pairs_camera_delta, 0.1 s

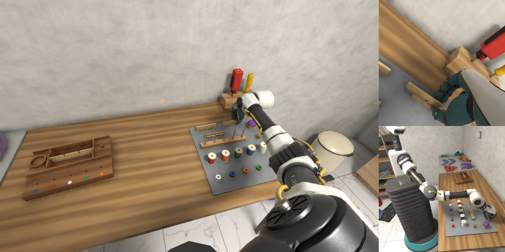R 241 -31 921, -2 71 70, -27 -68 69, 17, tips 15 31 125, 23 62 125, 6 63 125, -10 40 66, -21 39 60. Base. Head -37 43. Camera 1452, 2 -71 -70

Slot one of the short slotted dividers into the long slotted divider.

position x=+0 y=+0 z=+0 grip=-12 thumb thumb_x=+0 thumb_y=+7 thumb_z=+0 index index_x=+0 index_y=-5 index_z=+0 middle middle_x=+0 middle_y=-5 middle_z=+0 ring ring_x=+0 ring_y=+0 ring_z=-1 little little_x=+0 little_y=+0 little_z=+0 | base forward=+0 left=+0 turn_left=+0.0 | head pan=+0.1 tilt=+0.0
